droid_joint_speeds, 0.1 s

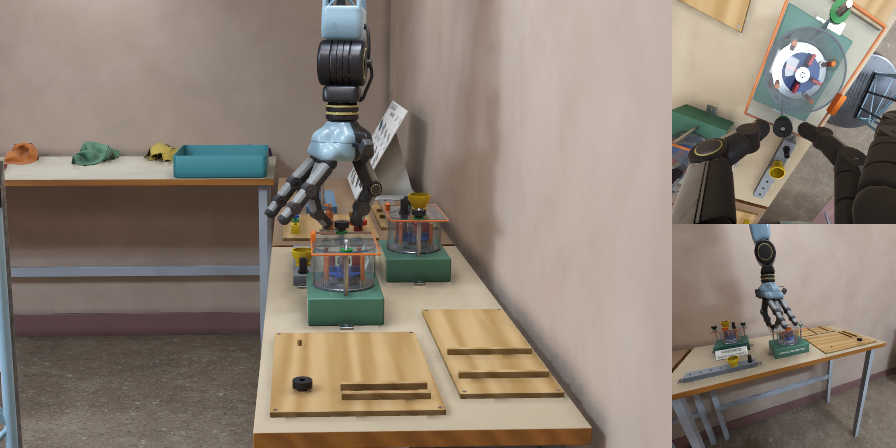R joints -4 68 -7 116 -62 -7 -124, 550 -29 151, -1 0 -100, -99 -11 1, 37, tips 0 -32 176, 30 123 158, 0 29 178, -30 124 157. Torso joints 909. Camera 5 -1648 484, 31 93 -20, 95 -31 0

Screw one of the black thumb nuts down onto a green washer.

[0.01, 0.00, 0.01, 0.00, -0.05, 0.01, -0.04, 0.75, 0.000, 0.000, 0.000, 0.000, 0.000, 0.000, 0.000, 0.000, 0.000, 0.000, 0.000, 0.000, 0.001]
